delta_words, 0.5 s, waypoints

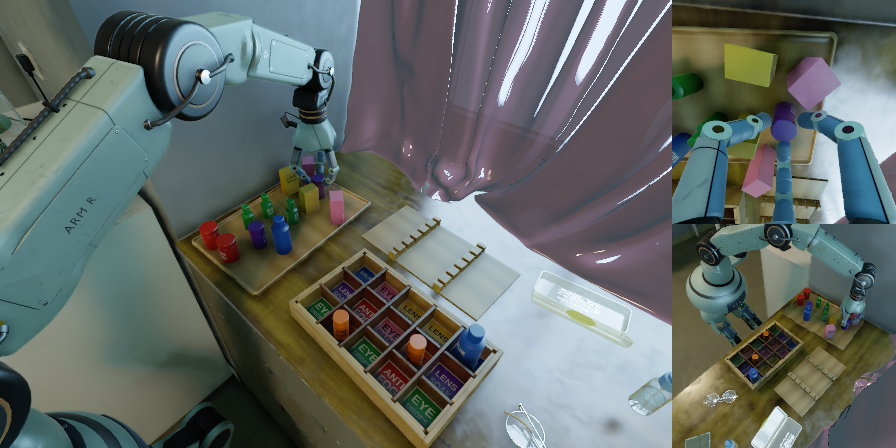R -57 507 713, 0 100 -1, 94 0 34, 35, tips 0 -25 147, 23 13 146, -22 13 147. Base. Camera 573, -2 68 73, 100 3 0

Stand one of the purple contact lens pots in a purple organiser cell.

R down 4 tipaway 0 close 10t500504500i495497500m505497499 B500500500
